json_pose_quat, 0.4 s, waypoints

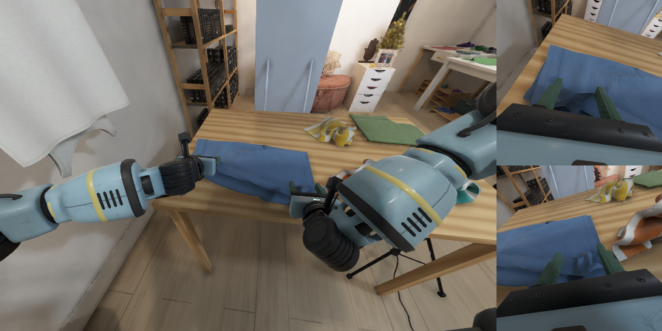R 525 -206 337, 92 -19 -36, -21 -98 -1, 65. L 685 89 336, 86 -20 -47, -22 -97 0, 62. Base. Head -6 43. Camera 226 -8 716, 73 -7 -68, -10 -100 0
{"right": {"position": [0.525, -0.206, 0.337], "rotation": [0.056, 0.819, -0.087, 0.565], "gripper": 0.065}, "left": {"position": [0.685, 0.089, 0.336], "rotation": [0.056, 0.852, -0.097, 0.511], "gripper": 0.062}, "base": [0.000, 0.000, 0.000], "head": [-0.099, 0.749]}

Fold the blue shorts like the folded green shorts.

{"right": {"position": [0.519, -0.204, 0.341], "rotation": [0.056, 0.831, -0.087, 0.547], "gripper": 0.066}, "left": {"position": [0.678, 0.090, 0.341], "rotation": [0.052, 0.857, -0.099, 0.504], "gripper": 0.066}}
